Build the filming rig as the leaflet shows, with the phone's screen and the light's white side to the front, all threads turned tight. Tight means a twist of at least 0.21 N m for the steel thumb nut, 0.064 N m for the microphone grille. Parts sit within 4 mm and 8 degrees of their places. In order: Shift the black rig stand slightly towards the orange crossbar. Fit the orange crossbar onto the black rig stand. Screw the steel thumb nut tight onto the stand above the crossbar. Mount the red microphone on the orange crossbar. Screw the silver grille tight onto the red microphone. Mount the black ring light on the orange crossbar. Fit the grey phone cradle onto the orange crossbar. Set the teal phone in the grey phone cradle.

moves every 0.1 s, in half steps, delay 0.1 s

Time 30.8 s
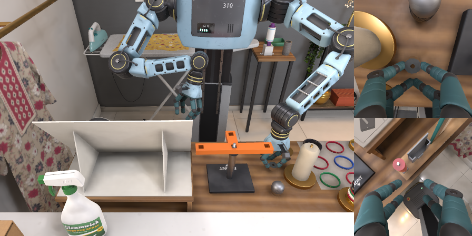C538 R504659459475594476431500572042t519471631i519529631m481529631r481471631e443616485 L585684420500600500401500489024t518520630i519479631m481495626r481506626e640586456

L494420587500402500500e546472536
L485424581500398500500e535476529
L477428573503396500500e522484520
L466428558503396500500e509490508
L458428543503396500500e498490496
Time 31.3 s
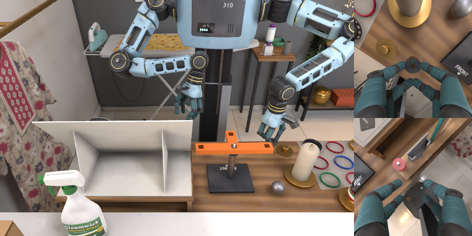C538 R504659460475594476431500572042t519471631i519529631m481529631r481471631e443616485 L583669436500600499430499429024t518520630i519479631m481495626r481506626e647581463

L450430522501396501500t500481493i500532484r500484491e484492482
L442434504500396500500e473494470
L438440484500396500500e464496462
L438444470500396500500e456494457
L440452459501396501500
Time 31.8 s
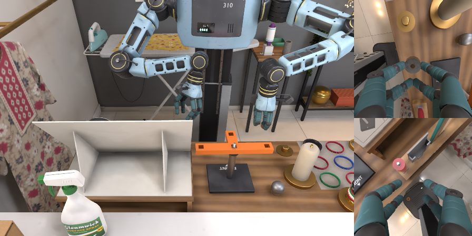C538 R504659460475594476431500572042t519471631i519529631m481529631r481471631e443616485 L572655438500600499496499400024t518520630i519479631m481495626r481506626e642580457

L441456449500396500500
L444460443500396500500i500531485m500514492r500485492
L443464438500396500500
L443466435500396500500
L443468429499396501500t500482494r500486492
